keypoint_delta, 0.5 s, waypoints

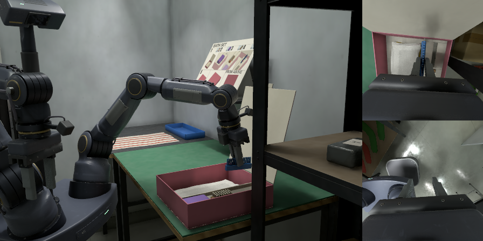R -321 267 656, 0 100 0, -29 0 -96, 51. L 178 323 981, 21 97 10, 42 0 -91, 11. Base. Camera 1262, 0 18 98, 100 3 0

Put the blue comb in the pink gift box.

R500500500 L521542456500500504504500496 B500500500
